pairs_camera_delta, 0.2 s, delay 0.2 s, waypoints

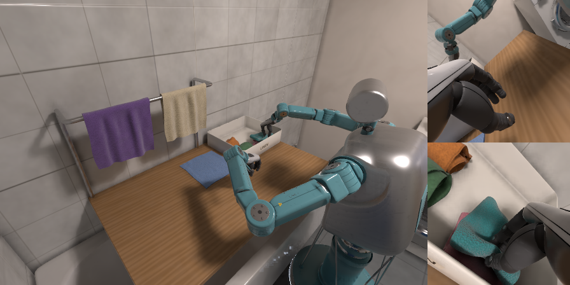R 350 -43 1420, 9 90 44, -66 -28 70, 7, tips 12 28 125, 21 48 125, 4 52 126. L 197 142 1042, 18 74 65, -66 58 -48, 28, tips 15 -25 124, 21 -68 125, 4 -69 125. Base. Camera 762, -1 -86 -51

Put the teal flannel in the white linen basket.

R: position x=+2 y=+3 z=-1 rotation rx=-0.4 ry=+0.2 rz=-0.3 grip=-6 thumb thumb_x=+4 thumb_y=+15 thumb_z=-4 index index_x=-1 index_y=-7 index_z=-2 middle middle_x=+1 middle_y=-4 middle_z=-2 | L: position x=-1 y=-1 z=+0 grip=+1 thumb thumb_x=+0 thumb_y=+0 thumb_z=+0 index index_x=-1 index_y=-1 index_z=-1 middle middle_x=+0 middle_y=+0 middle_z=+0 | base forward=+0 left=+0 turn_left=+0.0
